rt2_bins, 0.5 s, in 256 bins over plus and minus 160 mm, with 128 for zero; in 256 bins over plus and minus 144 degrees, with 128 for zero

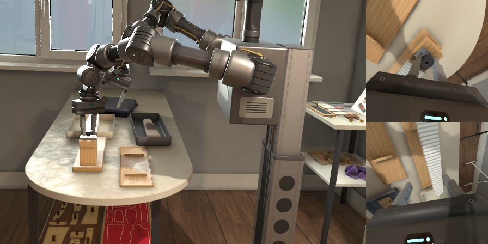R 587 -184 219, 34 5 -94, 94 7 34, 79. L 635 36 149, 1 0 -100, 81 58 0, 29. Base. Camera 384 1603 614, -6 -97 -25, -100 5 6

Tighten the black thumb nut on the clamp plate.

0 128 128 128 128 128 128 72 128 128 128 128 128 73 212 128 128 128
